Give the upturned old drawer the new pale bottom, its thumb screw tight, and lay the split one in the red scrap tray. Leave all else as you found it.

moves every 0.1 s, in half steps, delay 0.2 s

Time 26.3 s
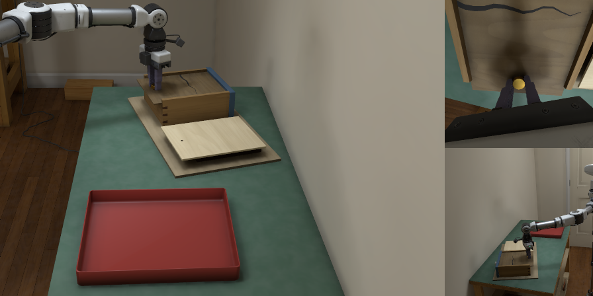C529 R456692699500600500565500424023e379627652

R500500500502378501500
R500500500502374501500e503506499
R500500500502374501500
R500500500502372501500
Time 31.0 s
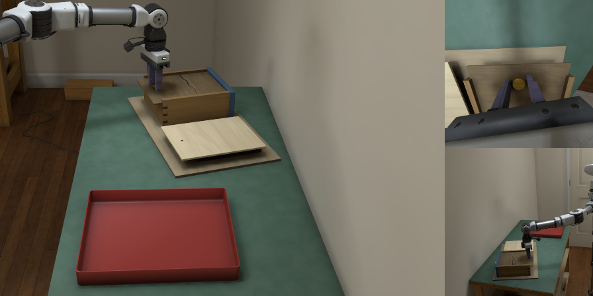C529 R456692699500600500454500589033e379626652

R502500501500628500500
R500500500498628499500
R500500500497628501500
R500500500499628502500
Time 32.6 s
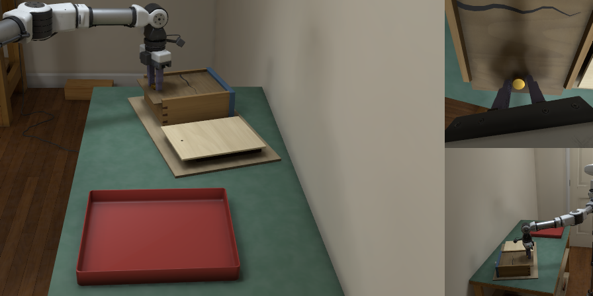C529 R456692699500600500565500424033e379626652

R499500502500500500500
hold
hold
hold
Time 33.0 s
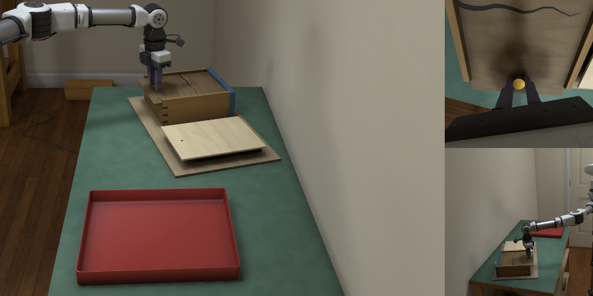C529 R456692699500600500565500424024e379626652

R500500500502474501500
R500500500502426501500
R500500500502388501500
R500500500503374499500e499506502
R500500500503372499500
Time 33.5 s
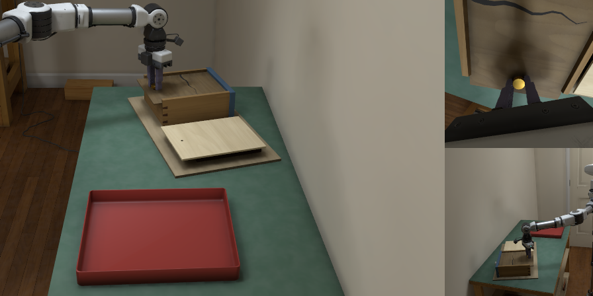C529 R456692699500600500580500440023e379626652

R499500502502372501500
R499500502502372501500
R500500500502372501500
R500500500503372499500
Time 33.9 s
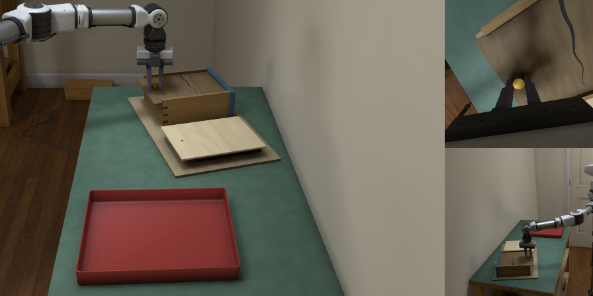C529 R456692699500600500597500524023e379627652

R500500500503374499500
R500500500503374499500
R500500500503372499500
R500500500503372499500
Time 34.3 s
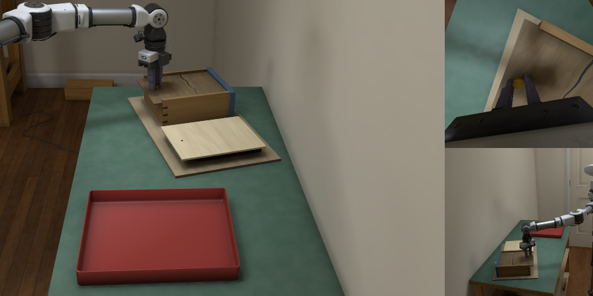C529 R456692699500600500543500590023e379627652

R500500500503372499500
R499500502503372499500
R499500502503372499500
R500500500502372501500
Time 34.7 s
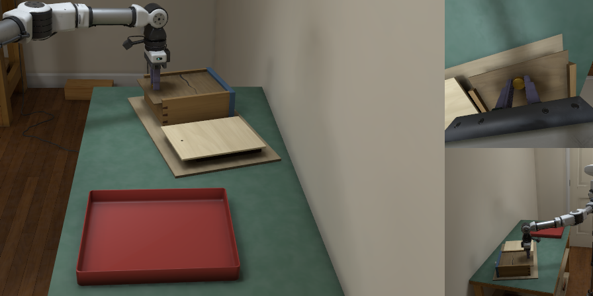C529 R456692699500600499456501590023e379626652

R500500500502372501500
R500500500502372501500
R500500500502374501500
R500500500502374501500
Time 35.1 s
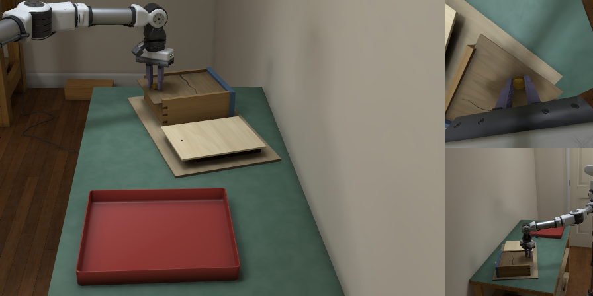C529 R456692699501600499402501522023e379626652

R500500500502372501500
R500500500502372501500
R500500500502372501500
R500500500502398501500
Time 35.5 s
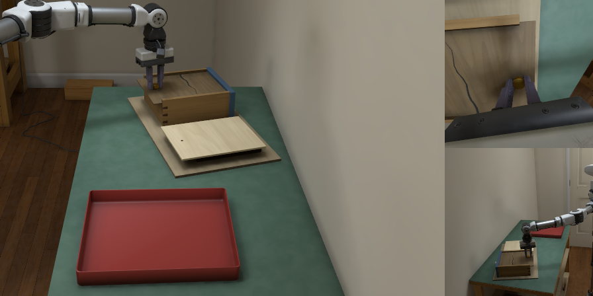C529 R456692699501600500421500438023e379625652

R500500500502446501500
hold
hold
hold
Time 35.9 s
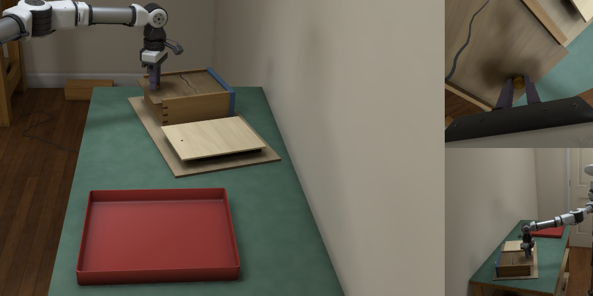C529 R456692699500600500478500403023e379625652

R500500500500500500510
hold
hold
hold
hold
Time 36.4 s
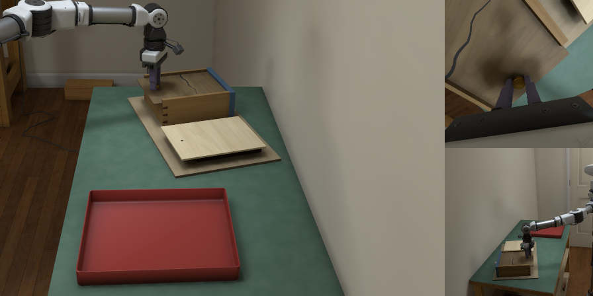C529 R456692699500600500478500402032e379625652

hold
R500500500500526500500
R500500500500574500500
R500500500500612500500
R500500500499626502500
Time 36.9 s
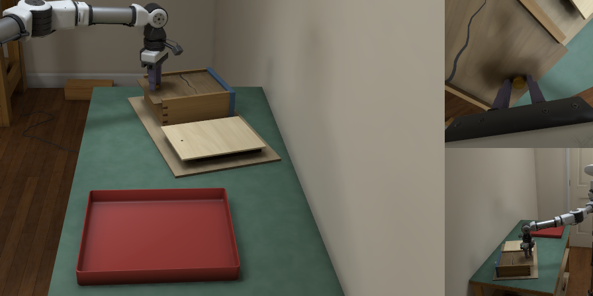C529 R456692699500600500467500406033e379625652

R499500502499628502500
R500500500497628501500
R500500500498628499500
R500500500498626499500
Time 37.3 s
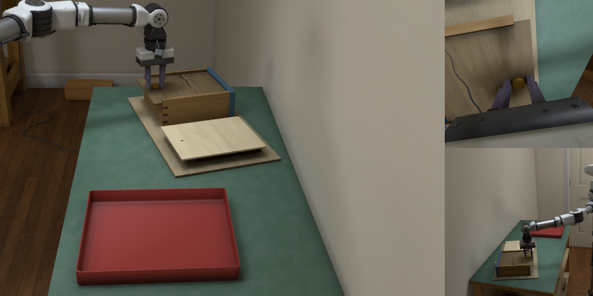C529 R456692699500600500406500465033e379625652

R500500500500626500500
R500500500499628502500
R500500500499628502500
R500500500497628501500
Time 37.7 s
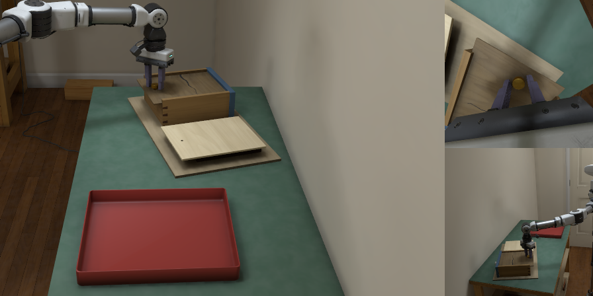C529 R456692699500600500420500560033e379625652

R500500500498628499500
R502500501498628499500
R500500500499626502500
R500500500499626502500
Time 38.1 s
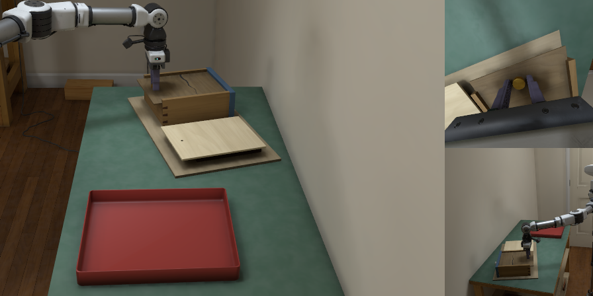C529 R456692699500600500486500599033e379626652

R500500500497628501500
R500500500497628501500
R500500500498628499500
R500500500500628500500
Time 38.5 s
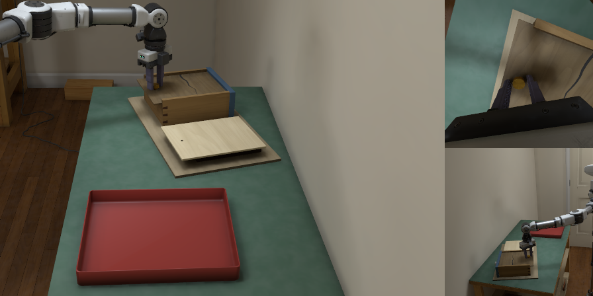C529 R456691699500600500568500573033e379626652

R500500500499628502500
R500500500499628502500
R500502500497626501500
R500502500497626501500
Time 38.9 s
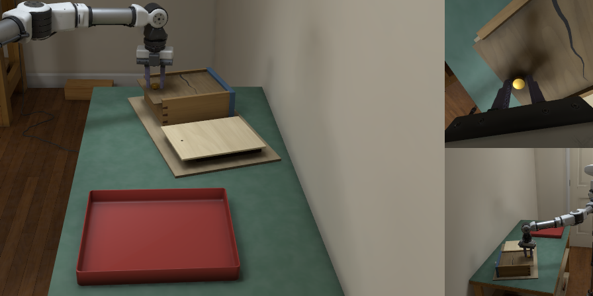C529 R456691699500600500598500482033e379626652

R500500500500600500500
R500498500500554500500
hold
R500500500500502500500
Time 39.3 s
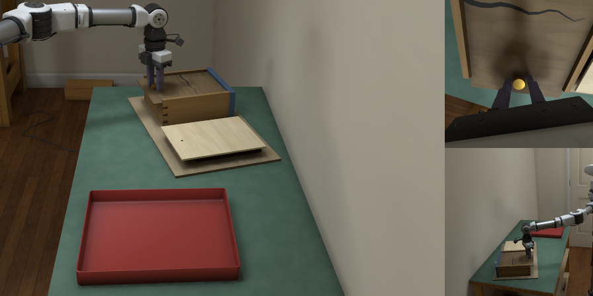C529 R456692699500600500567500426033e379627652

hold
hold
R500500500500500500467
hold
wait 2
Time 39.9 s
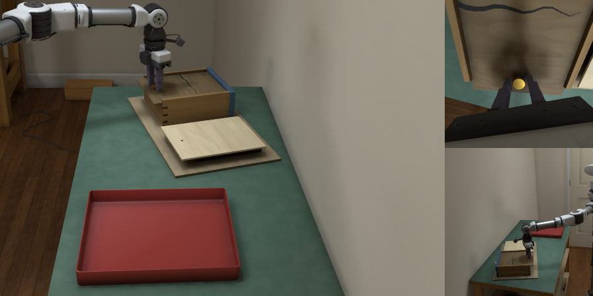C529 R456692699500600500565500424033e379627652

hold
hold
R500500500500492500500
R500500500500452500500
R500500500500408500500
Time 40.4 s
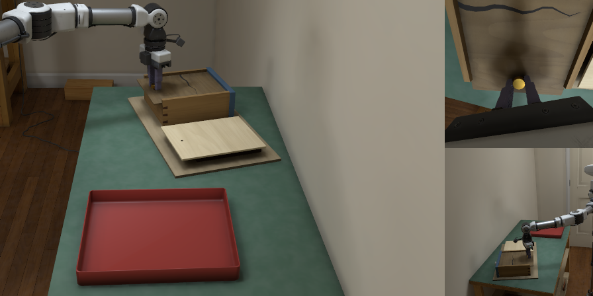C529 R456692699500600500565500424023e379627652

R500500500502382501500
R500500500503376499500
R500500500503376499500
R500500500503378499500
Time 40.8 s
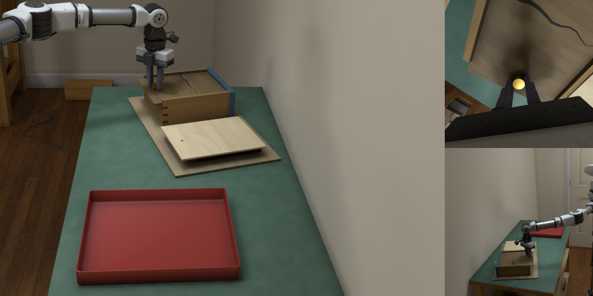C529 R456692699500600500594500467023e379626652

R500500500500378500500e503504499
R500500500501376498500
R500500500503376499500
R500500500502376501500
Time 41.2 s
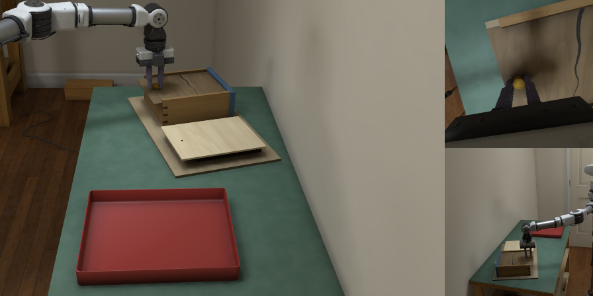C529 R456692699500600500587500550023e379626652

R500500500503376499500
R500500500503376499500
R500500500503378499500
R500500500503378499500
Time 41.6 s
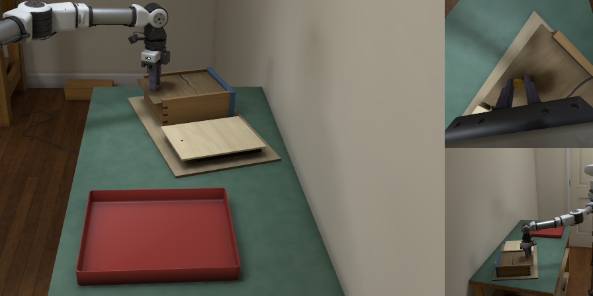C529 R456692699500600500518500598023e379626652

R500500500503376499500
R500500500503376499500
R500500500502376501500
R499500502502378501500
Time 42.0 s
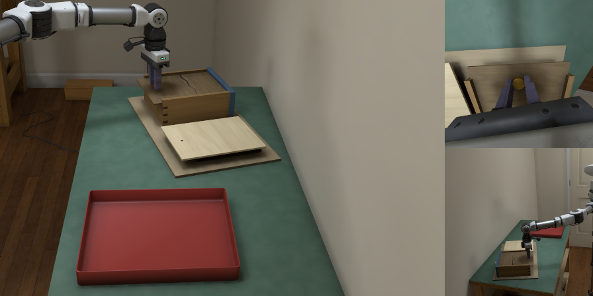C529 R456692699500600500437500578023e379626652

R499498502502378501500
R500496500502376501500
R500496500503376499500
R500498500503384499500
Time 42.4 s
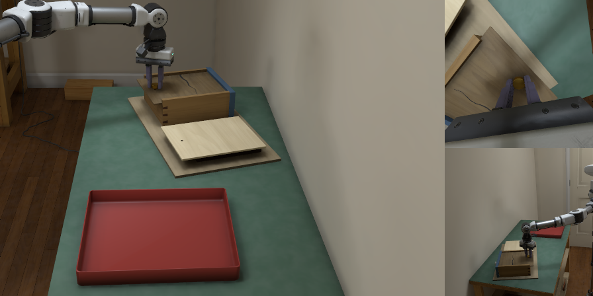C529 R456691699500600500400500503023e379625652

R500500500500424500500e502506501
hold
R500500500
hold
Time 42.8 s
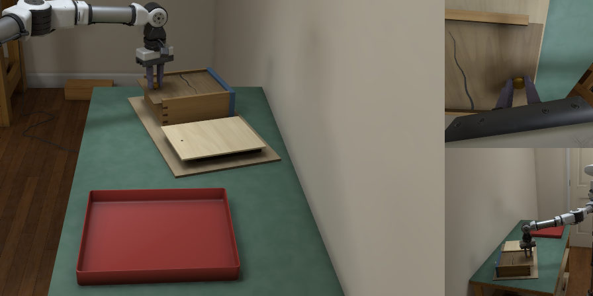C529 R456691699500600500425500434023e379624652

hold
hold
R501474498
R504452490
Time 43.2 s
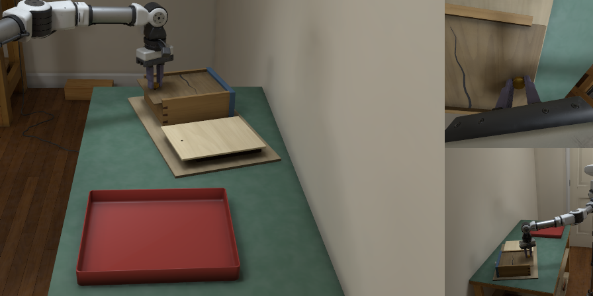C529 R456691699500600500426500433023e379625652

R518448460500506500500
R531466425500512500500
R542484401500516500500
R543496395500516500500
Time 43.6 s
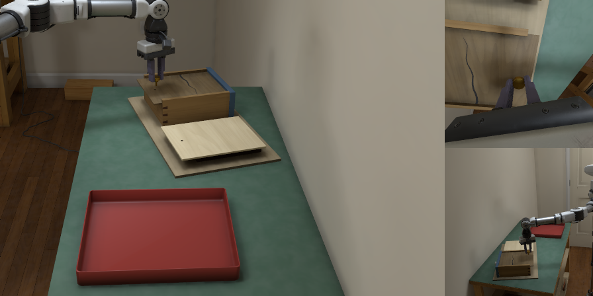C529 R458683694500600500424500435023e378621652

R545500391500516500500
R546500390500516500500
R545500391497516501500
R547502392497518501500
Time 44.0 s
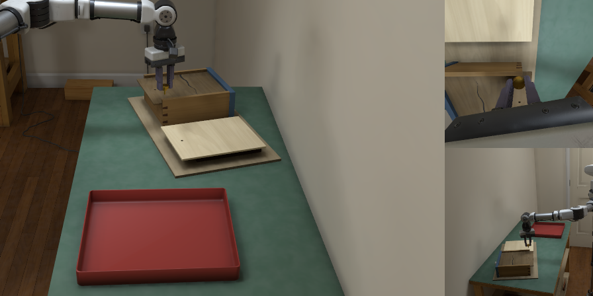C529 R467682672500600501417501444023e378618652

R546510394498518499500
R545524396500516500500
R538540406500514500500
R533550419500512500500e537534486
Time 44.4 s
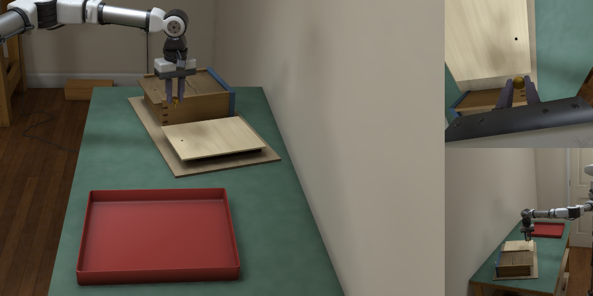C529 R476683650500600500411500454023e385618649

R525548442498510499500e529532492
R516538463e520522491
R508520484500502500500e510508495
Re503506499
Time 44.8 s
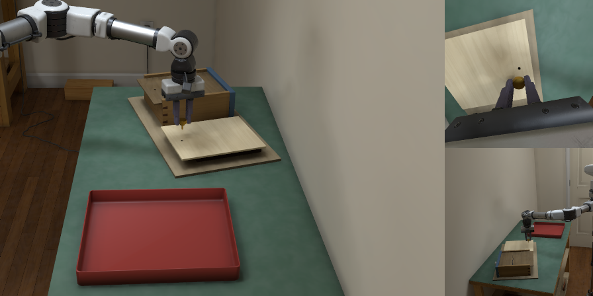C529 R482693635500600500408500461023e392623646

hold
hold
hold
hold
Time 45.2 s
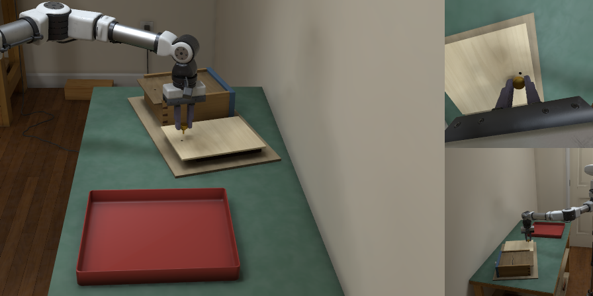C529 R483694634500600500408500462023e394625646

R500500500
R498504499
R498508499
R497510501
R497512501
R498512499
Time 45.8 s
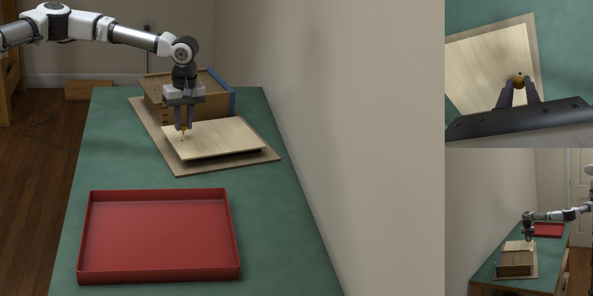C529 R483695634500600500408500461023e394625646

R498512499
R498510499
R498510499
R500510500
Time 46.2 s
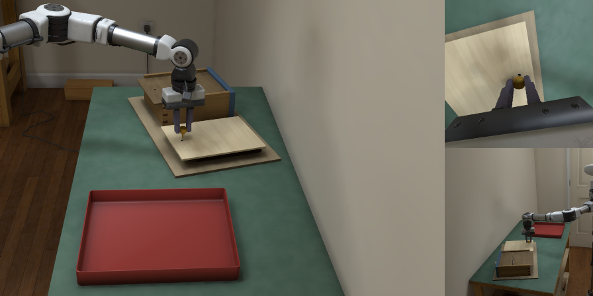C529 R482698634500600500408500461023e393626646

R500512500
R500512500
R500510500
R500510500
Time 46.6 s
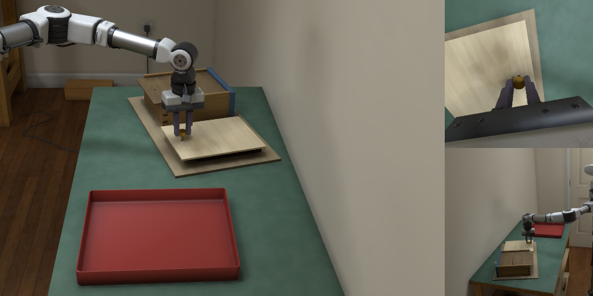C529 R482700634500600500408500461023e393627646

R500510500
R500512500
R500510500
R500508500
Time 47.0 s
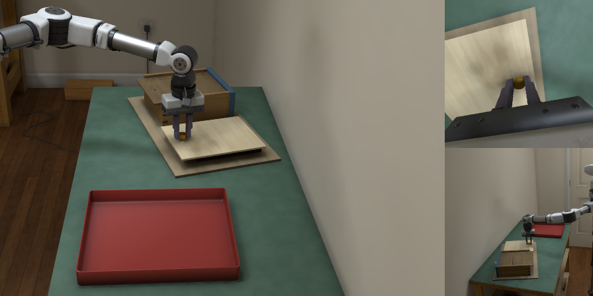C529 R482702634500600500408500461023e394628646

hold
R500500500
hold
hold
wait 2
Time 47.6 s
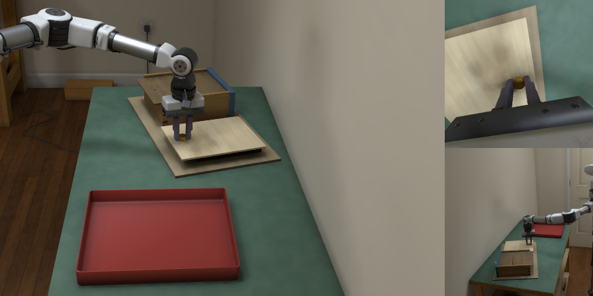C529 R482703634500600500408500461023e394629646

hold
R500500500500500500512
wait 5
R500488500
R499464502501502498500
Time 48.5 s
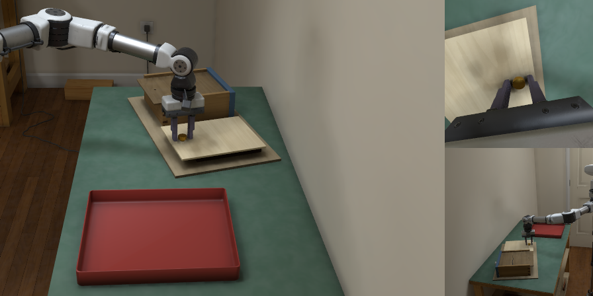C529 R482703634500600500408500461035e394629646

R492452509501506491500
R478464519500514481500
R466482528501520472500
R462492530501522468500
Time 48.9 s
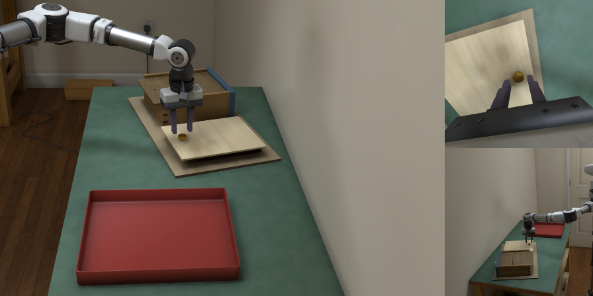C529 R481696635504600501407504464035e392626647

R462494530503522466500
R462494530503522466500
R462494533503524466500
R462494530503524466500
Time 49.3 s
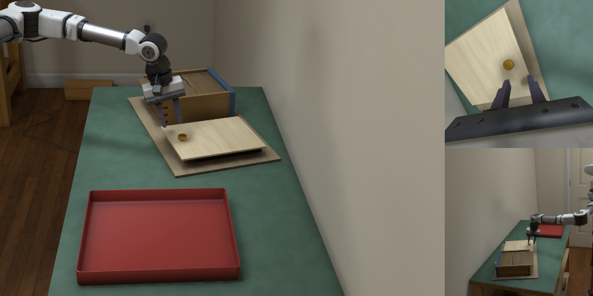C529 R472694642529596500406528481035e366628655

R462494530503522466500
R462494530503522466500
R462494530501522468500
R460492529503522466500
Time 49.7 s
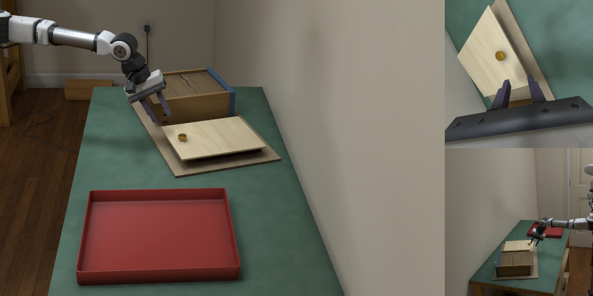C529 R466693648548588496412548495035e350633655

R461492532504520464500
R464494539503514462500
R468496543503506462500
R472498551505496463500
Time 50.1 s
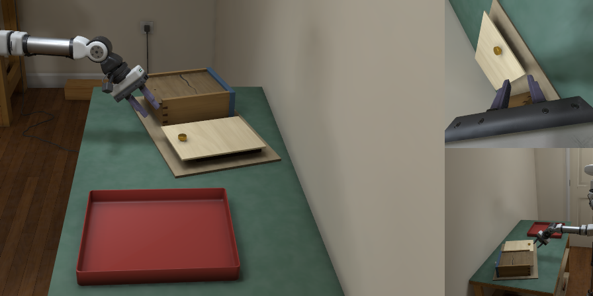C529 R458691654567574490427568508035e331643651

R477500554505488463500
R484502556504480464500
R487504554501476468500
R487502554503476469500
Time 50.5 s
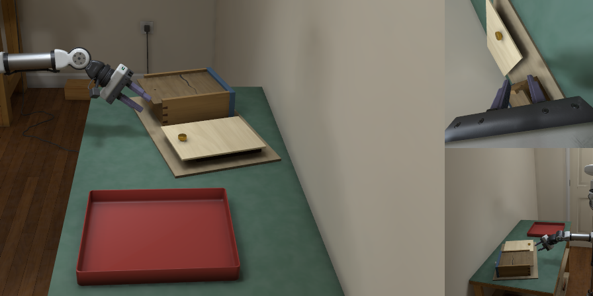C529 R452691665584554495447584508035e317658642

R487502554503476469500
R486502555503474469500
R486502555501474468500
R484500556504474467500
